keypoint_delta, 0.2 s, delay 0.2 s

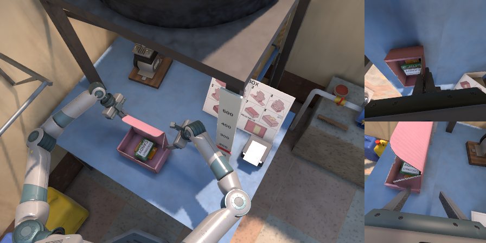R -140 1408 605, -45 86 24, 44 -3 90, 96. L -355 1411 698, 47 85 -24, 45 0 89, 3. Base. Camera 1548, -6 89 44, 100 7 0

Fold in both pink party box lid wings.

R455503516510493533475499462 L500500500499500497504501505 B500500500
